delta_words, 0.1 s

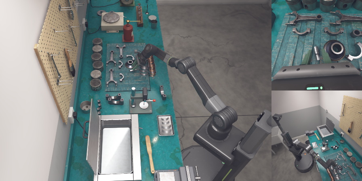R 2 1531 1473, -59 80 -11, -19 0 98, 35. Camera 1576, 1 78 62, 100 -1 0

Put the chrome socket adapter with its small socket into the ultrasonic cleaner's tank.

R left 8 down 18 near 2 cw 1
